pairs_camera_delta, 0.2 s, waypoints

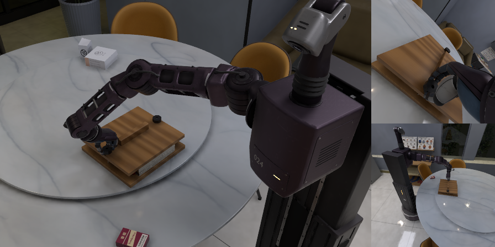R -277 91 1356, -1 77 63, 65 -48 59, 26, tips 13 21 104, 21 59 105, 4 59 105, -8 35 47, -18 35 43. Base. Camera 1020, 2 -77 -63

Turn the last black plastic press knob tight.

position x=+0 y=-1 z=+0 rotation rx=+0.1 ry=-5.4 rz=-4.5 grip=+7 thumb thumb_x=+0 thumb_y=-4 thumb_z=+0 index index_x=+0 index_y=+5 index_z=+0 middle middle_x=+0 middle_y=+5 middle_z=+0 ring ring_x=+0 ring_y=+0 ring_z=+0 little little_x=+1 little_y=-1 little_z=+0 | base forward=+0 left=+0 turn_left=+0.0
